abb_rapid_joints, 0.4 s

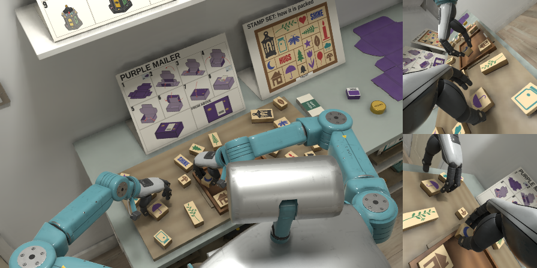R joints 92 24 -85 115 51 -76 63, 483 5 93, 0 0 -100, 86 50 1, 27, tips 15 24 124, 21 66 125, 4 67 125. L joints 110 59 -109 114 102 -42 -20, 476 177 73, 0 0 -100, -38 93 0, 66, tips 15 -6 124, 21 -87 125, 4 -87 125. Torso joints 231. Base. Camera -226 267 1182, 61 -22 -76, -39 -92 -5
T_ROB_R: MoveAbsJ [92.3,24.3,-84.7,115.3,50.6,-76.4,62.7], vmax, fine, tool0;
T_ROB_R: g_MoveTo 26.8;
T_ROB_R: Set_thumb [15.2,24.5,124.2];
T_ROB_R: Set_index [20.6,65.7,125.5];
T_ROB_R: Set_middle [4.1,66.9,125.0];
T_ROB_L: MoveAbsJ [110.3,58.6,-109.4,113.7,102.1,-42.0,-20.1], vmax, fine, tool0;
T_ROB_L: g_MoveTo 66.1;
T_ROB_L: Set_thumb [15.1,-6.3,124.4];
T_ROB_L: Set_index [21.3,-87.3,125.4];
T_ROB_L: Set_middle [4.2,-87.4,125.5];
Set_torso [231.2];
Set_base [0.0,0.0,0.0];

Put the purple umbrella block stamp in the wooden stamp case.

T_ROB_R: MoveAbsJ [91.0,19.3,-85.6,116.1,44.5,-93.5,85.9], vmax, fine, tool0;
T_ROB_R: g_MoveTo 11.9;
T_ROB_R: Set_thumb [16.3,35.3,121.8];
T_ROB_R: Set_index [20.3,57.7,123.5];
T_ROB_R: Set_middle [4.2,64.3,124.0];
T_ROB_L: g_MoveTo 66.6;
T_ROB_L: Set_thumb [15.3,-5.8,124.3];
T_ROB_L: Set_index [21.3,-86.7,125.4];
T_ROB_L: Set_middle [4.2,-87.6,125.5];
